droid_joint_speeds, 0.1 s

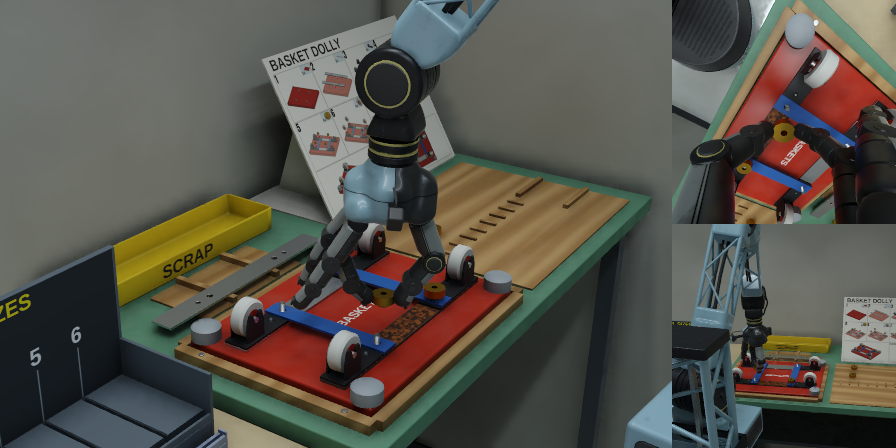R joints 14 23 24 125 -15 33 -18, 577 59 104, 3 2 -100, 78 62 3, 23, tips 0 -24 175, 30 102 174, 0 22 177, -30 99 175. Torso joints 468. Base. Camera -116 961 695, 60 -69 -40, -76 -65 1

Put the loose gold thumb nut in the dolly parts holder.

[0.09, -0.02, -0.43, -0.10, 0.30, 0.05, 0.84, 0.95, 0.000, 0.000, 0.000, 0.000, 0.000, 0.000, 0.000, 0.000, 0.000, 0.000, 0.000, 0.000, -0.001, 0.000, 0.000, 0.00]
